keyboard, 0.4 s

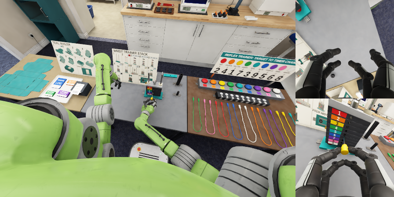R 36 718 390, 32 40 86, 92 -34 -18, 12, tips 18 -14 146, 18 14 146, -18 3 143, -18 -6 144. L -253 620 456, 1 100 0, -67 1 -74, 73, tips 18 71 146, 18 -18 146, -18 -18 147, -18 18 147. Base. Camera 796, 0 86 50, 100 0 0

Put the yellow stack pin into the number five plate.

R> d1 w2 x12
